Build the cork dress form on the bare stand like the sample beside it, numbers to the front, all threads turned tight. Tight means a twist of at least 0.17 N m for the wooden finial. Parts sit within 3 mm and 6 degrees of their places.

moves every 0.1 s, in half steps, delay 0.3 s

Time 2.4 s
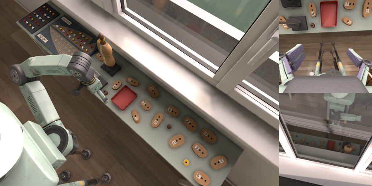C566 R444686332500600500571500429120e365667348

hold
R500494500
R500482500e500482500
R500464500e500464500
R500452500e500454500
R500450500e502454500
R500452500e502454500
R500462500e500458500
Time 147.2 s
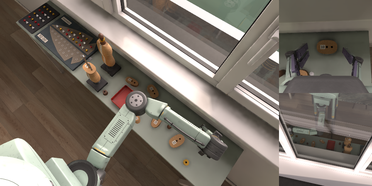C566 R586731289530589535573503431101e491682317

R500504502
R504522504
R507542509
R509552509
R507548509
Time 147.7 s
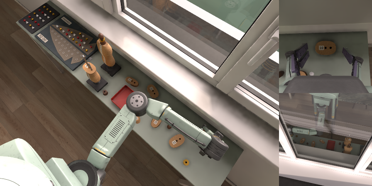C566 R587733290530589535572502431101e492683316

R506536506e500512500
R504526504
R502512502
hold
hold
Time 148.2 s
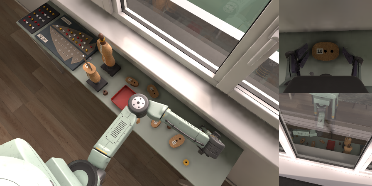C566 R589744292530589535572502431101e492688316

R500500500500500500482
R500500500
hold
hold
hold
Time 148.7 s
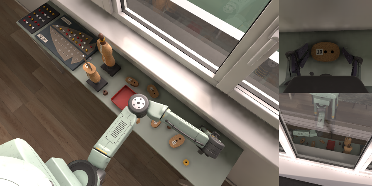C566 R589745292530589535572502431095e492689316

hold
R498484498500500500496
R493458493
R489440489
R489438489e496466502
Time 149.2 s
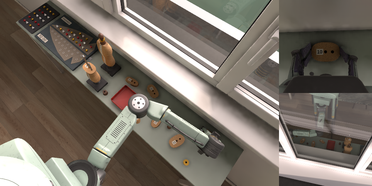C566 R589745292530589535573502431086e492689316

R493456493
R498478496
hold
hold
hold
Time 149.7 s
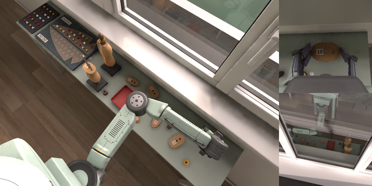C566 R587731290530589534572502431085e492682316

R475488512
R448472526
R423456540e427480538
R408450547e406474543
R402448550e401478538
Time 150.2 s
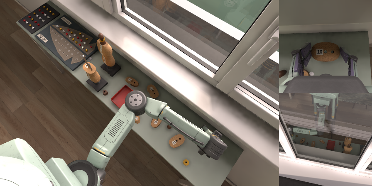C566 R584730291530589535572502431085e490682317

R402448550e397482532
R400450552500500500500e392484525
R400450552e388486519
R400450552e391490511
R397452554500498502500e389496505
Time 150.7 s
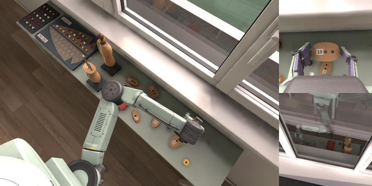C566 R559716304531589534572501431085e466677327

R399456554500498500500e388498497
R397458554500498500500
R395458556500496500500
R397458556
R399458556e394496467
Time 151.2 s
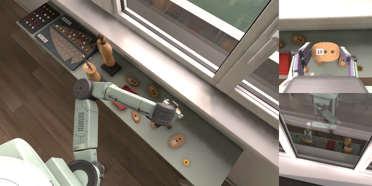C566 R529702320532588535573501431085e429675329

R399458556502498500500e385474453
R397456556e396482449
R401456554
R401456554
R399454554e430494450
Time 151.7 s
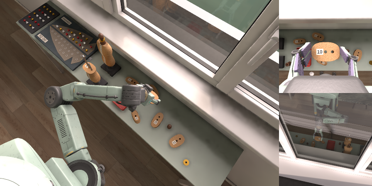C566 R504691333532587536574501433085e405675322

R401452554e434474445
R401452556e448480452
R401454556498500500500e459498463
R401460556e460480455
R401464556e463474455
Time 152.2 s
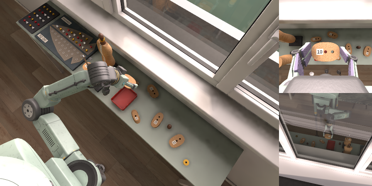C566 R477679348532587536574500433085e385674309

R397464556e473486466
R395470558e482498478
R397478558500500502500e480482470
R399482558e484472471
R399484556e493482485
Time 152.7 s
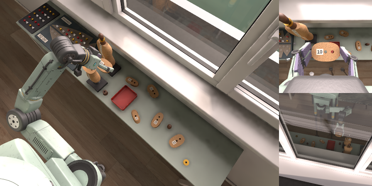C566 R447668365533588535574499432085e374671298

R426500542500500500500e496502496
R456516529e496510498
R479520514
R494518504
R502516500
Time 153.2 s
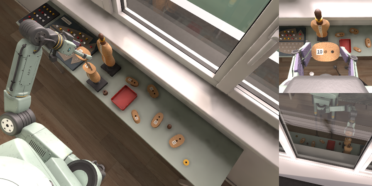C566 R426666377533588534573499432085e372668294

R502514500
R502508500
hold
hold
R500512500
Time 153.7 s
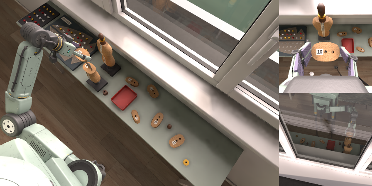C566 R424670378533588535573499432085e370671293

R500522500
R498516500
hold
hold
R500524500500500504500
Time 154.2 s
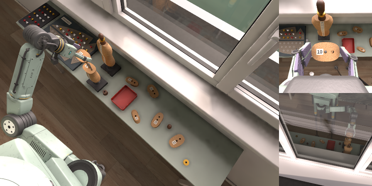C566 R424673378533588535573499432085e370673293

R502550500499500508500e491518491
R502568500
R500570500
R500572500
R500570500e489540487
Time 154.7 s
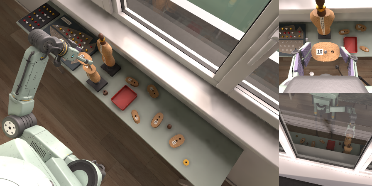C566 R424680378530589534573502432085e369675292

R500552498
R500532498
R500518500
hold
hold
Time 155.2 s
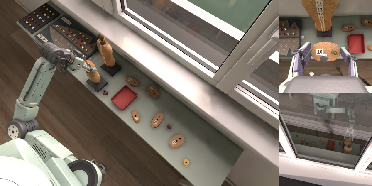C566 R424697378530589535573502432085e366686289

R500500500500500500511
hold
hold
hold
R489492489
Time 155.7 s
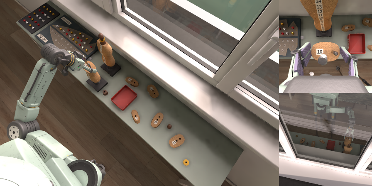C566 R424698378530589534573501432089e366688289

R472480472
R474472446500496500509
R492474423500490500500e472490448
R527490416500482502500
R568512423500476500500
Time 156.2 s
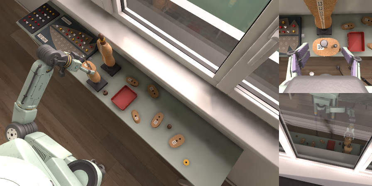C566 R420695372530589535574502433097e363688284

R596530433498474500500e500494502
R603534436498474500500e509478517
R603532436500474500500e516470529
R604534434500472498500e525466542
R606532434498472498500e537456559
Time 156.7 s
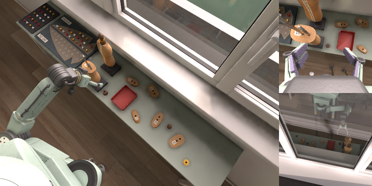C566 R435697354522589540586502448105e360686279

R601532436498474498500e551446568
R599532438500474498500
R603532436500472498500
R603532436498472498500e609436593
R601532436498474498500e627434586
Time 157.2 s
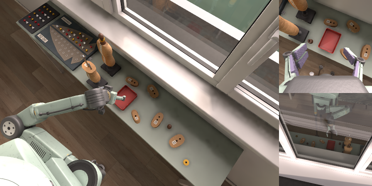C566 R462705336511589545596502472105e368675291

R602532434498474500500
R601530436500472498500
R599530438500472498500
R602530434498474498500e674474538
R604532434498474498500e675482520
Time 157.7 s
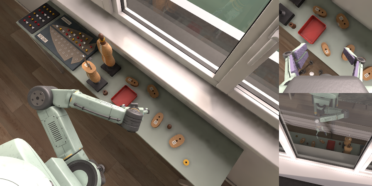C566 R490714319499589546600503497105e400658315

R601532436500474498500e666494505
R601530436500472498500e661506493
R601530436498474498500e650516482
R599530436498474498500e639524473
R602532434498474498500e633530463
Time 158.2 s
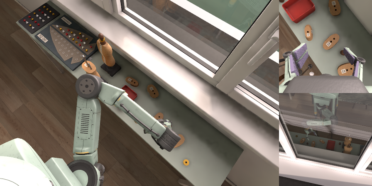C566 R517723301487589544597503524105e447651324

R589528443500478498500
R563520459500484498500
R538512475498490498500
R517504489
hold
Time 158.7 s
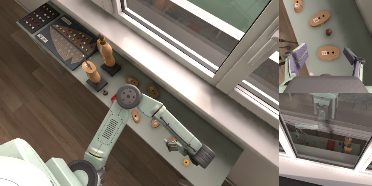C566 R542731285477589540589503546105e484658315

hold
hold
hold
R498522504
R495542510
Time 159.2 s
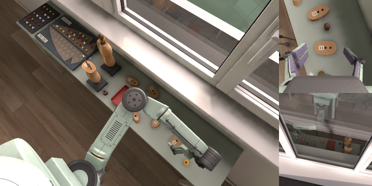C566 R546732283476589539587502549105e489660313

R493552511e497518508
R493550509
R495538508
R498526506
hold
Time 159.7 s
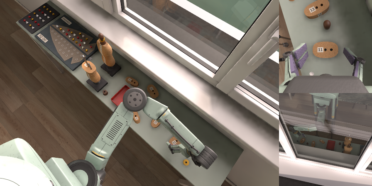C566 R545740285476589539587502549105e489663314

R500502500
R500500500500500500481
hold
hold
hold
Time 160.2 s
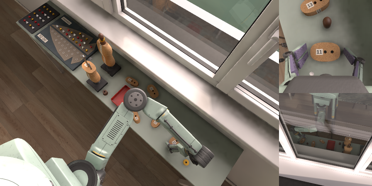C566 R544745286476589539587502549105e489666315

hold
hold
R500496498
R502472494500500500496
R507446489
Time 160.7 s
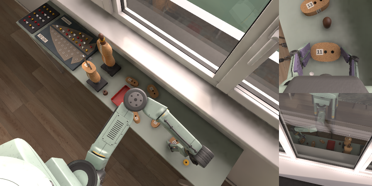C566 R544745286476589539587502549090e489666315

R507438487
R505446488e501468488
R504468494
hold
hold
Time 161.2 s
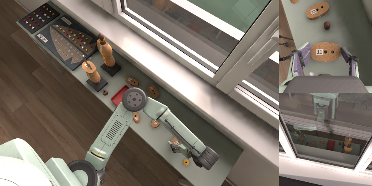C566 R545733283476589539587502549089e489660313

hold
R477488516502506500500
R451476534502512500500
R430462553500516498500
R419456562500518500500e387464535
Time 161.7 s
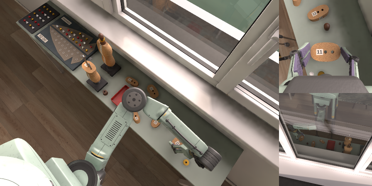C566 R545731283476589539588502548089e489659313

R413452565502520502500e375462528
R411450565502518502500e370470520
R410448567502516502500e363476511
R410448567502516502500e361484503
R413448565502514502500e362492493
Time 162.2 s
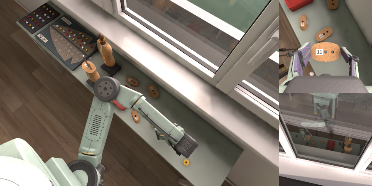C566 R525720298484589543595501533089e464652321

R414448565502512502500e367500483
R412446567502512502500e366508475
R413446565502512502500
R414446565502516500500
R414444567502520500500
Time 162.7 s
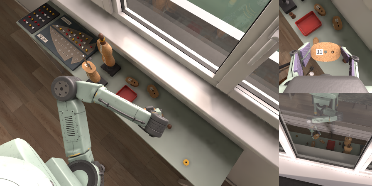C566 R499704318491588546598501518089e419649319

R416446566502522502500e390522443
R414446567502528502500e394510425
R416444566502534500500e405526430
R416442568500538500500e422550448
R418444568500542500500e443556461
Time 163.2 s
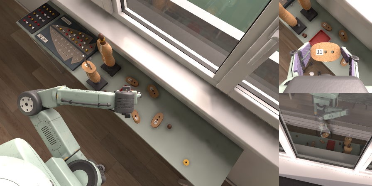C566 R476690336501588548600500498089e387656306

R420446566500544502500e458552473
R416446568500546502500e465522465
R416450570500544502500e474504468
R414456569500540500500e487506485
R414462571500534500500e500512504
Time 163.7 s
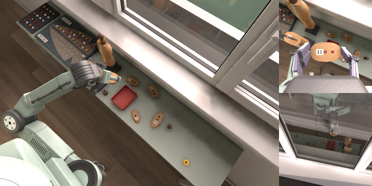C566 R453674354520588543591499459089e372668294

R414472573502526500500e507506513
R418482570502520500500e509502513
R438500553502512502500e507504511
R461516535502506502500e502508504
R483520517
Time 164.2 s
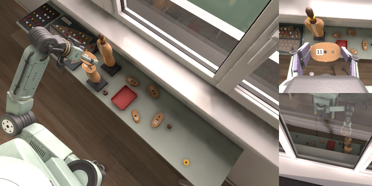C566 R432665372532588536576498436089e371669294

R496518506
R500516500
R500514500
R502508500
hold
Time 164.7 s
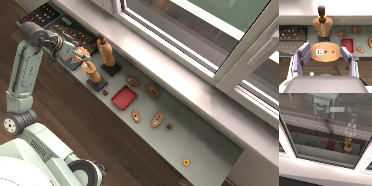C566 R424669378533588535574499432089e371672294

hold
R500500498
R500502498
R500512500
R500520500
R500516500
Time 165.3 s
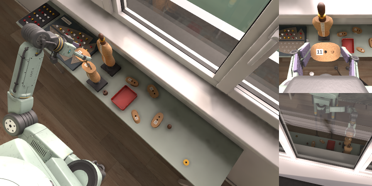C566 R424670378533588535574499432089e371673294

hold
hold
hold
R500530500500500504500
R500562500499500508500e491530493
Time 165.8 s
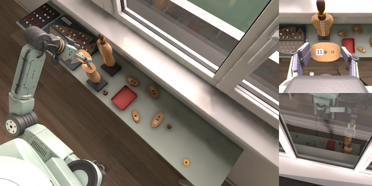C566 R424674378533588535574499432089e370675294

R500582500e487542489
R500582500e487548487
R500568500e489546487
R500548500e495528492
R500524500
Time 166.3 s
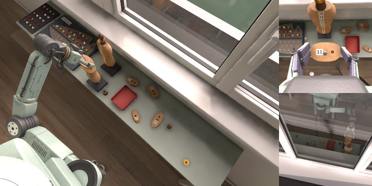C566 R424687378530589535574502432089e368681293

hold
hold
R500500500500500500511
hold
hold
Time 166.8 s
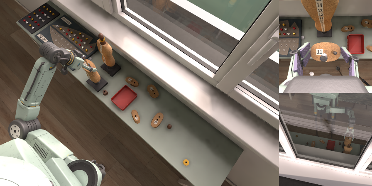C566 R424696378530589535574502432089e367688291

hold
hold
hold
R491492489
R472478468
R470470443500500502509
